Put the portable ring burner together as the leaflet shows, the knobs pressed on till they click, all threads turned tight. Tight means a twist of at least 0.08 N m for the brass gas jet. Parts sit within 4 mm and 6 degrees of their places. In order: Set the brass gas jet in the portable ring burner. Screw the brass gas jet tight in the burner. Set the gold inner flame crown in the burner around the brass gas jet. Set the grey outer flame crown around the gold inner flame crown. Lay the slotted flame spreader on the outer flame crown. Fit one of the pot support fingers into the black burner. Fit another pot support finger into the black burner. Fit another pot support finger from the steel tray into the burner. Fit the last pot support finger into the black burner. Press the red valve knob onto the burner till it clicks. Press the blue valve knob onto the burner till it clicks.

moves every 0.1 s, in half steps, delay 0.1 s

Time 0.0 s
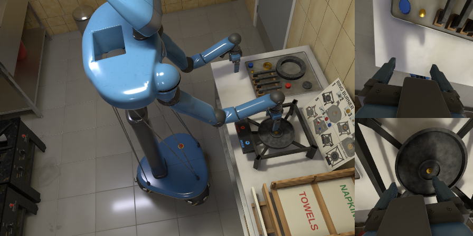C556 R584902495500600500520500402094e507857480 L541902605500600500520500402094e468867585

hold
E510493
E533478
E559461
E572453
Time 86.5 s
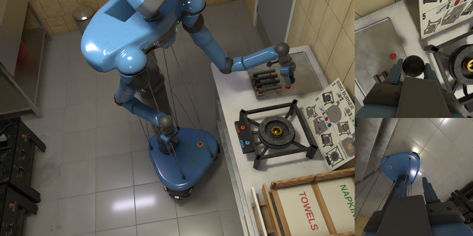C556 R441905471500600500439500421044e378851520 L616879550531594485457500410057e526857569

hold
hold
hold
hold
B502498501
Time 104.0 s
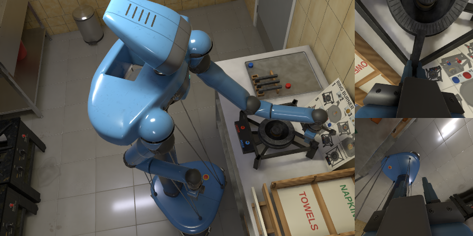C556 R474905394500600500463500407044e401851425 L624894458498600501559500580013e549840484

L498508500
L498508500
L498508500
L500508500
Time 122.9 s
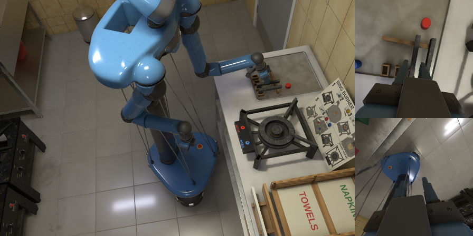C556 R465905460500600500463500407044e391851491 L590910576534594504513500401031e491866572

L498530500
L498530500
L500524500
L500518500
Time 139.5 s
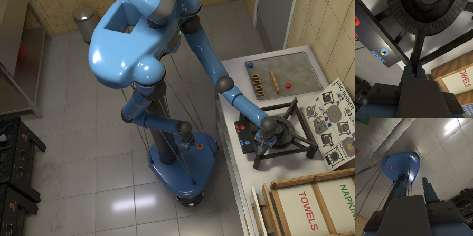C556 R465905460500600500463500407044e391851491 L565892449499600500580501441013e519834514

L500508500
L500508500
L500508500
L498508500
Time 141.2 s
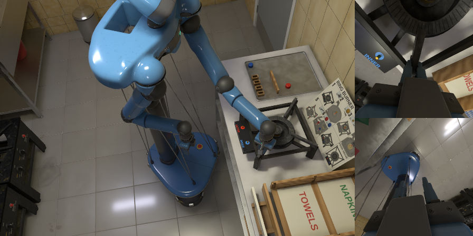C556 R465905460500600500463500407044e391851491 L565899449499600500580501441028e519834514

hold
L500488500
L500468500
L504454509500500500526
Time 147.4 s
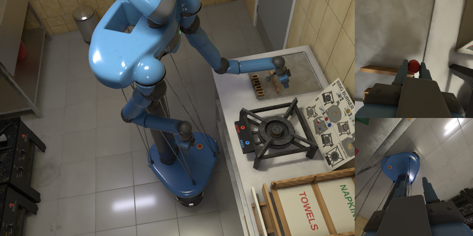C556 R465905460500600500463500407044e391851491 L614907562533594502505501400032e515859568

L419436417501532504500
L421440414499534504500
L421444412499534504500
L416450409499536504500
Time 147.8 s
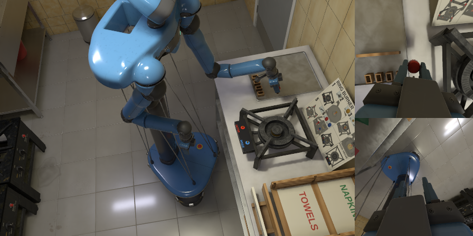C556 R465905460500600500463500407044e391851491 L596894544531595495481501402032e504863565

L414456408498536502500
L413464406498536502500
L411472404498536500500
L410482402498536500500
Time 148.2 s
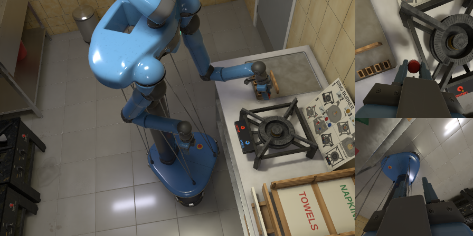C556 R465905460500600500463500407044e391851491 L577885524528595487455500411032e496865563

L410490402498536500500
L408498402498534498500
L410502402498530498500
L413510406498526498500
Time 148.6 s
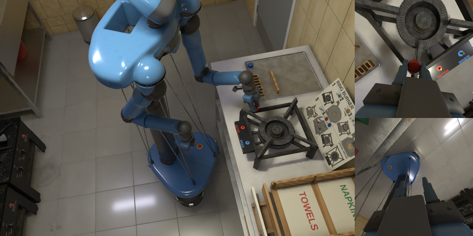C556 R465905460500600500463500407044e391851491 L559884505525595480437501423032e491865562

L421518414496522499500
L442528436496516499500
L463534461498510500500
L482530481500506500500
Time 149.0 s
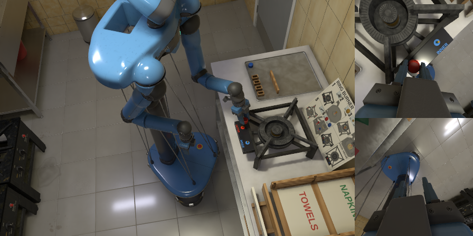C556 R465905460500600500463500407044e391851491 L545889490523594475426500432032e486866562

L495520495
L500512500
L500506500
hold
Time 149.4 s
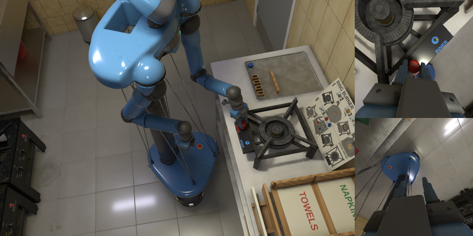C556 R465905460500600500463500407044e391851491 L543893488523594475425500434032e485866563

hold
L500500500
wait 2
L500502500
L500504500
L500506500498500500500
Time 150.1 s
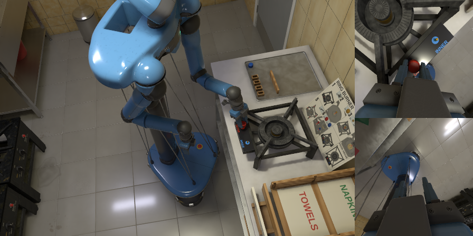C556 R465905460500600500463500407044e391851491 L543893488523594475425501434032e485866563

L500508500
L500510500
L500510500
L500508500
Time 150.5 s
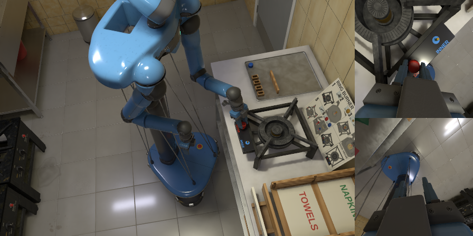C556 R465905460500600500463500407044e391851491 L543895488523594474425500434032e485866564

L500508500
L500508500
L500508500
L500510500
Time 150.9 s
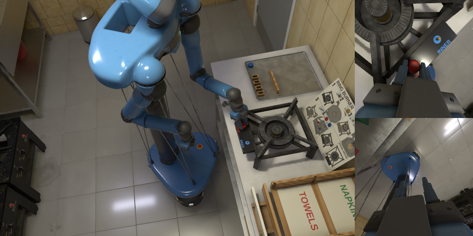C556 R465905460500600500463500407044e391851491 L543897488523594474425500434032e484866564

L500510500
L500508500
L500508500
L500514500
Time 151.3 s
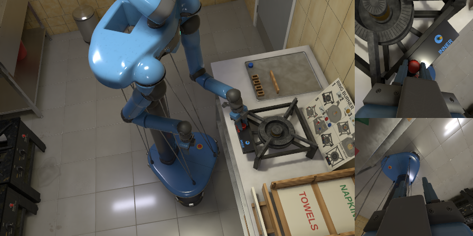C556 R465905460500600500463500407044e391851491 L543899488523594474425500434032e484866565

L500518500
L500522500
L502528500
L502532500
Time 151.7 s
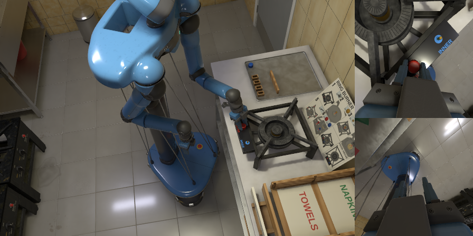C556 R465905460500600500463500407044e391851491 L543899488524593473425500433032e484866565

L502536500
L502538500
hold
hold
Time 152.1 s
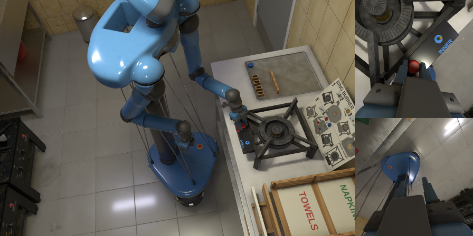C556 R464905461500600500463500407044e391851491 L543899488525593472425500434033e483866565

hold
hold
L502522500
L500512500
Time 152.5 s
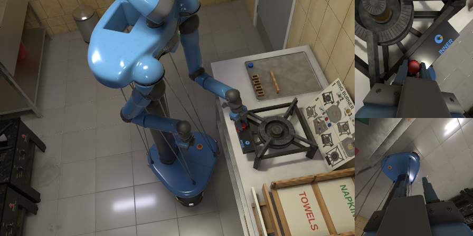C556 R464905460500600500463500407044e391851491 L543900488524593473425500434032e483866565

L500504500
L500500500503500504516
L500498500
hold
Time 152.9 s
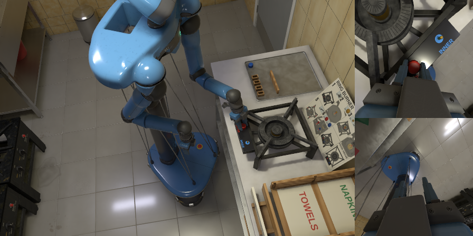C556 R465905460500600500463500407044e391851491 L543900488523594474425500434032e484866565

hold
hold
hold
L500498500
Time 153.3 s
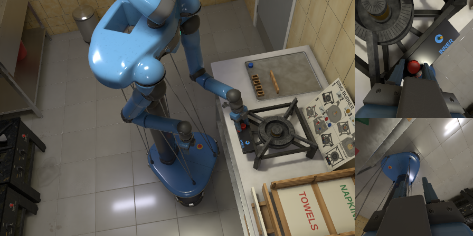C556 R465905460500600500463500407044e391851491 L543899488523594474425500434048e484866565

L500480500
L500460502500498498495
L504448518500496500500
L508446539500492502500
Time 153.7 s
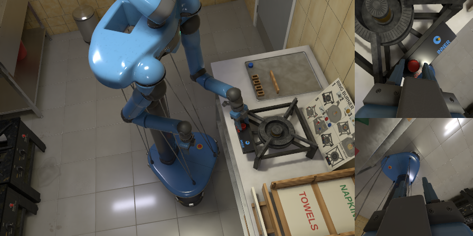C556 R465905460500600500463500407044e391851491 L544894489523594474426500433048e485866564

L515456574501486504500
L522470606501482506500
L525484619502480508500
L525496621502476508500
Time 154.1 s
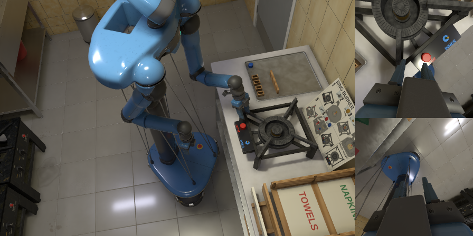C556 R465905460500600500463500407044e391851491 L547885503523594476432498426043e483867567

L525506623502474508500
L525514623504474507500
L527520621503472505500
L525526621505470505500
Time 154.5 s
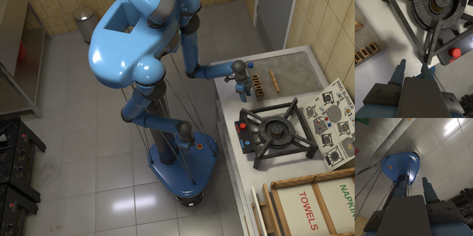C556 R465905460500600500463500407044e391851491 L552886530521596481447495415043e477867572

L525530621505470505500
L525532619503470505500
L525532621503468505500
L527532621505468505500
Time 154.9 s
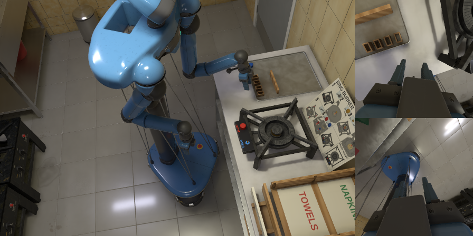C556 R465905460500600500463500407044e391851491 L559892560520597488470494405043e474867571

L527534621505470505500
L527534621505470503500
L527532621507470503500
L525532621507472503500
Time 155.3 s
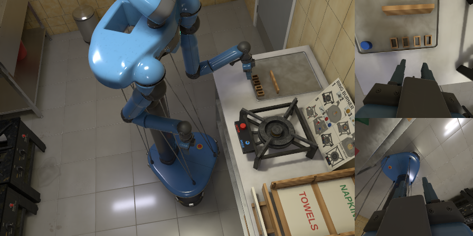C556 R465905460500600500463500407044e391851491 L564899583519598493490495401043e479867571

L525534621504474501500
L525536619504476501500
L523540612504478501500
L520544598504482501500
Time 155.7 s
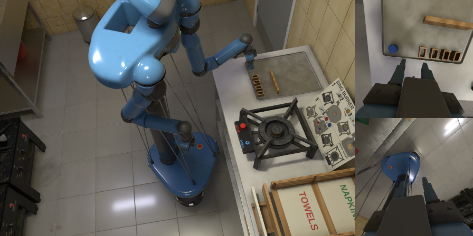C556 R465905460500600500463500407044e391851491 L570907612518598500511498401043e491866577

L516544570504486501500
L511540543504492499500
L504530520
L501518506
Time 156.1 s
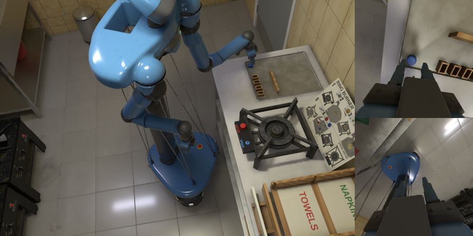C556 R465905460500600500463500407044e391851491 L573915624517599503520500402043e495865581

L500508500
L500504500
hold
hold
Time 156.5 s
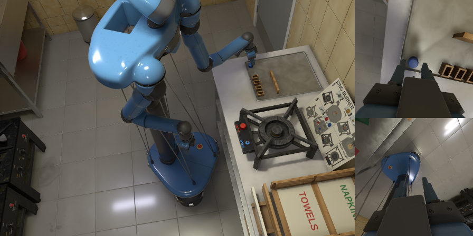C556 R465905460500600500463500407044e391851491 L573918625517598504520500402043e495865581

hold
L498512500500498500500
L498526498
L498532498
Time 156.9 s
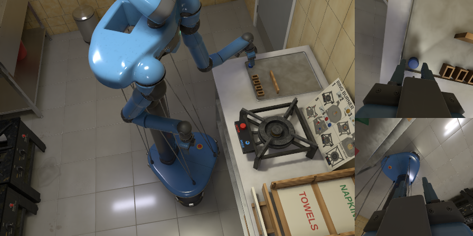C556 R465905460500600500463500407044e391851491 L573921625517598504521500402043e495865581

L498530500
L498524500
L500516500
L500510500
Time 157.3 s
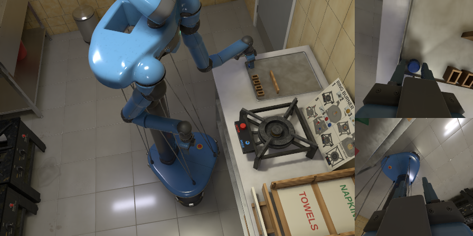C556 R465905460500600500463500407044e391851491 L572926625517598504521500402043e494865581

hold
hold
L500498500500498500460
L500498500500498500460
L500500500500500500460
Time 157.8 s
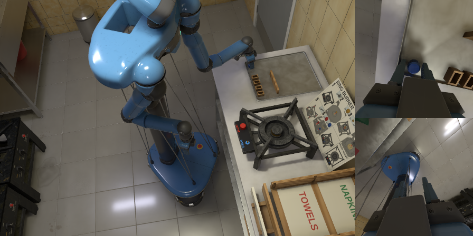C556 R465905460500600500463500407044e391851491 L572926625517598504521500402043e495865581

hold
hold
L500498500500500500467
hold
